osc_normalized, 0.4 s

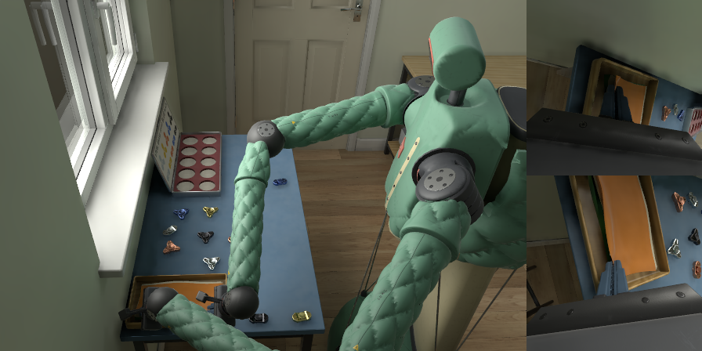R 669 370 41, 50 -36 -78, 16 -85 50, 2. L 864 409 41, 50 -37 -78, 16 -85 51, 2. Base. Camera 427 1175 1217, 10 -77 -63, -99 -14 2

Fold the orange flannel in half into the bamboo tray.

[0.000, 0.001, -0.004, 0.000, 0.000, 0.000, 0.73, 0.002, 0.001, 0.000, 0.013, 0.003, 0.000, 0.73, 0.000, 0.000, 0.000]
